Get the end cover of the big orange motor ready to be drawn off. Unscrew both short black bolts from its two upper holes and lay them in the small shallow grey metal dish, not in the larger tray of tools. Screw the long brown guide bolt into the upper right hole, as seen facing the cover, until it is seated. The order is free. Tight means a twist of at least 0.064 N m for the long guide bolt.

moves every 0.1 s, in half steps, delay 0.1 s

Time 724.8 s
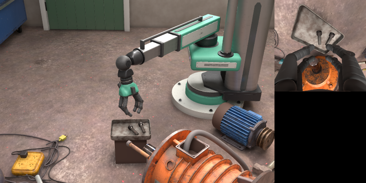C531 R489727581516596478582500558029t519478646i518523646m482522647r482477646e496668612

R500448500e500458500
R500454500e502458498
R500466500e502464496
R500482500e500482498
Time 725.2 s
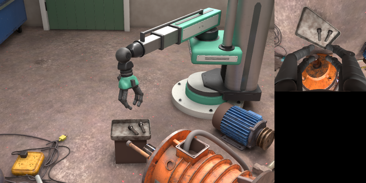C531 R489717581515597479582500558029t519478646i518523646m482522647r482477646e497658612

hold
hold
hold
hold
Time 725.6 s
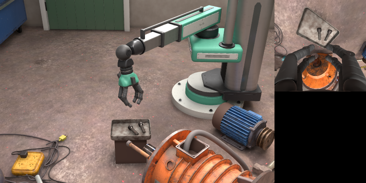C531 R489715581515597479582500558029t519478646i518523646m482522647r482477646e497655611

hold
hold
hold
hold
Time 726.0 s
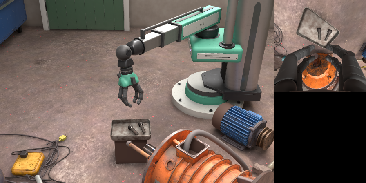C531 R489715581515597479582500558029t519478646i518523646m482522647r482477646e497655611

hold
hold
hold
hold
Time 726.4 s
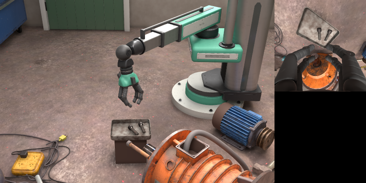C531 R489715581515597479582500558029t519478646i518523646m482522647r482477646e497655611

done
